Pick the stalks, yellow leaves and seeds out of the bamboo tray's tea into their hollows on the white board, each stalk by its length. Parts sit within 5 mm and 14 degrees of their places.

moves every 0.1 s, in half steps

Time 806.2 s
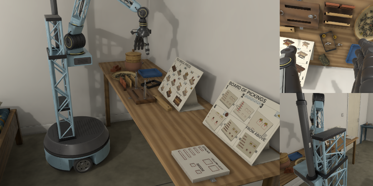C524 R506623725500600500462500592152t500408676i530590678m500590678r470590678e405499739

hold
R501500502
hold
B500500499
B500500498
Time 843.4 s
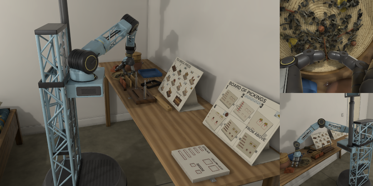C524 R472700806491599506420490559006t500484657i530625657m500514661r470624657e480572703

hold
Rt500502501m500496499
Rt500504501m500494500
hold
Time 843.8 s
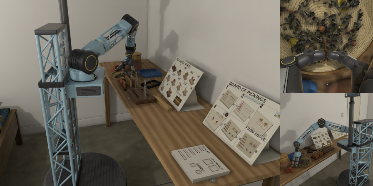C524 R472700806491599506420490559002t500486657i530625657m500511660r470624657e480572703

Rt500504500m500495500
Rt500504500m500494499
Rt500499500m500499499
Rt500501499i500498502m500496498r500498502
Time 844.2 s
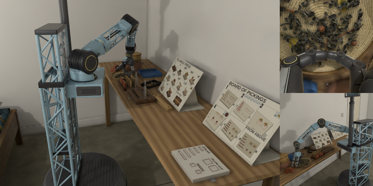C524 R472700806491599506420489559000t500489658i530625657m500507660r470624657e480572703

Rt500502499i500493506m500494497r500493506
Rr500493506
Ri500493506r500492506
Ri500492506r500492506
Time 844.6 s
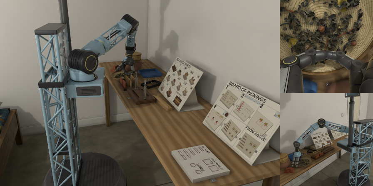C524 R472700806491599506420489559000t500489657i530618662m500506660r470617663e480573703

Ri500492506r500492506
R499498498r500492505
R499492498i500494504r500492505
R502486499499500498500
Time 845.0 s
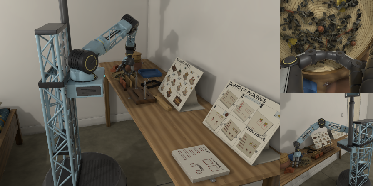C524 R472699806491599506420489559000t500489658i530613667m500506660r470607670e480572703

R502480499i500495503r500494503
R501472498i500495503
R499464498i500495503r500496502
R500460494i500495503
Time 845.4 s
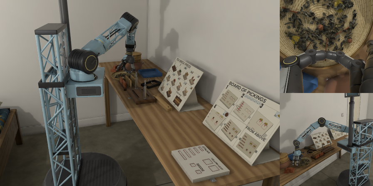C524 R473694806492600505420490559000t500489658i530606671m500506660r470601673e480569702

R505464486
R507476481
R507488488
hold
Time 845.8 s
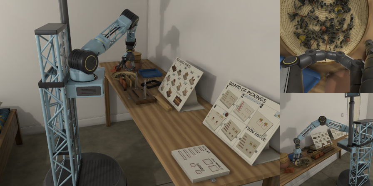C524 R473689803492600506420490559000t500489658i530603673m500506660r470600674e481564699

hold
R500500500
hold
hold
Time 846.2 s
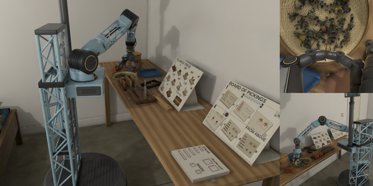C524 R473689803492600505420490559000t500489658i530603673m500506660r470600674e481564699

hold
hold
hold
hold
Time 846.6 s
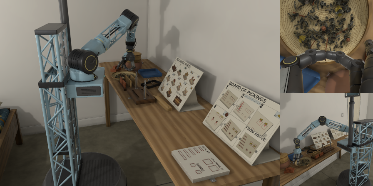C524 R474689803492600505420490559000t500489658i530603673m500506660r470600674e481564699

hold
hold
hold
hold
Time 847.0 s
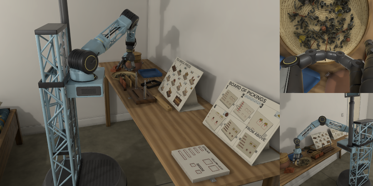C524 R474689803492600505420490559000t500489658i530603673m500506660r470600674e481564699

hold
hold
hold
hold
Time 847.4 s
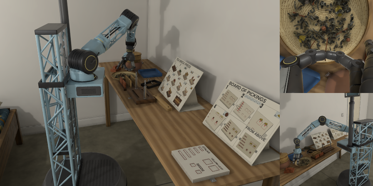C524 R474689803492600505420490559000t500489658i530603673m500506660r470600674e481564699

hold
hold
hold
hold
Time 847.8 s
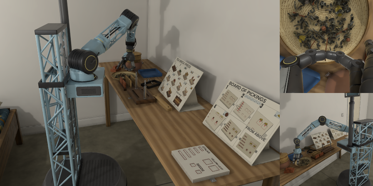C524 R474689803492600505420490559000t500489658i530603673m500506660r470600674e481564699

hold
hold
hold
hold
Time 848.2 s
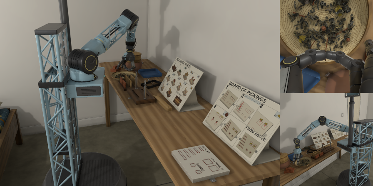C524 R474689803492600505420490559000t500489658i530603673m500506660r470600674e481564699

hold
hold
hold
hold
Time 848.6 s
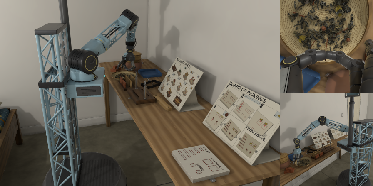C524 R474689803492600505420490559000t500489658i530603673m500506660r470600674e481564699

hold
hold
hold
hold
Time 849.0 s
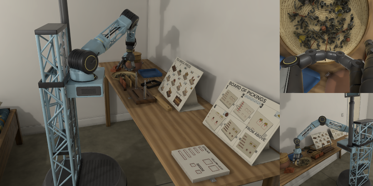C524 R474689803492600505420490559000t500489658i530603673m500506660r470600674e481564699

hold
hold
hold
hold
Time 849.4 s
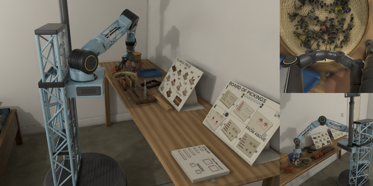C524 R474689803492600505420490559000t500489658i530603673m500506660r470600674e481564699

hold
hold
hold
hold
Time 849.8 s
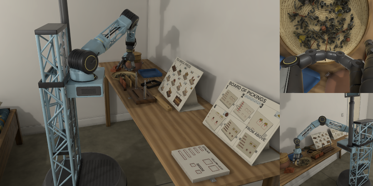C524 R474689803492600505420490559000t500489658i530603673m500506660r470600674e481564699

hold
hold
hold
hold
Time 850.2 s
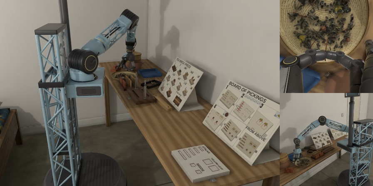C524 R474689803492600505420490559000t500489658i530603673m500506660r470600674e481564699

hold
hold
hold
hold
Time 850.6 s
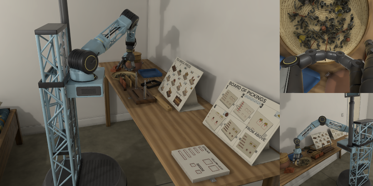C524 R474689803492600505420490559000t500489658i530603673m500506660r470600674e481564699

hold
hold
hold
hold
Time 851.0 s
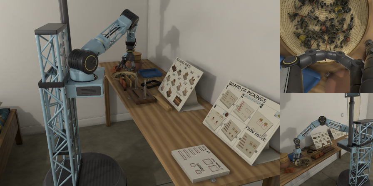C524 R474689803492600505420490559000t500489658i530603673m500506660r470600674e481564699

hold
hold
hold
hold
